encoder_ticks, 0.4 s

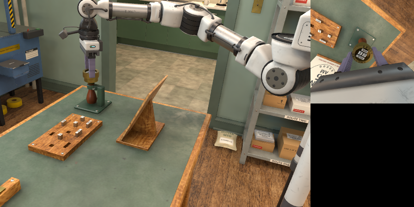R joints 17 106 -98 61 -72 91 -14, 866 154 143, 0 0 -100, 84 -54 0, 58. Torso joints 674. Base. Camera 169 831 497, 46 -77 -44, -83 -54 8
2243,3256,930,2748,1230,3081,1889,58,674,0,0,2048

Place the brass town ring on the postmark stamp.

2246,3255,929,2757,1227,3076,1896,49,674,0,0,2048
